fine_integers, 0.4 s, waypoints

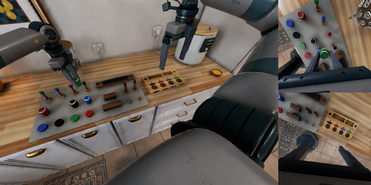R 370 -424 1226, 0 0 -100, 0 -100 0, 128. L 698 2 1087, 0 0 -100, 86 -50 0, 43. Base. Head -36 50. Camera 119 -45 1503, 52 -38 -77, -59 -81 0
37032,-42421,122629,31404,-5,-50,12800,69780,192,108742,27227,15659,72,4259,0,0,0,-6257,8703

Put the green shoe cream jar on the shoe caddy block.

36962,-42608,122583,31424,-2,-17,12800,69730,22,108815,27244,15670,112,3278,776,-10242,-1875,-6258,8703
